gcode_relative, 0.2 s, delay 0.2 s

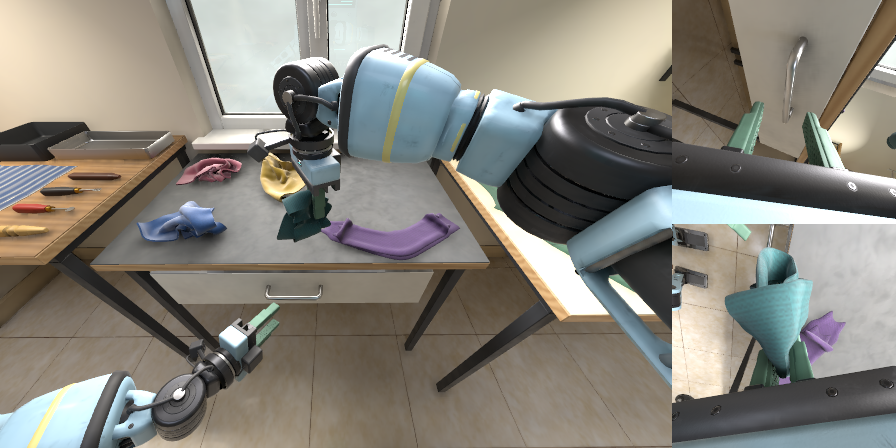R 588 38 327, 0 0 -100, 90 44 0, 11. L 477 147 91, 83 -47 -30, 27 -14 95, 45. Base. Head 0 43. Camera 241 0 610, 73 0 -68, 0 -100 0

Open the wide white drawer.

T1 G91 G1 X0.0 Y0.0 Z0.0 A0.0 B0.0 C0.0 S5.5
T2 G91 G1 X4.1 Y-2.5 Z-1.2 A-1.3 B0.4 C0.5 S40.9
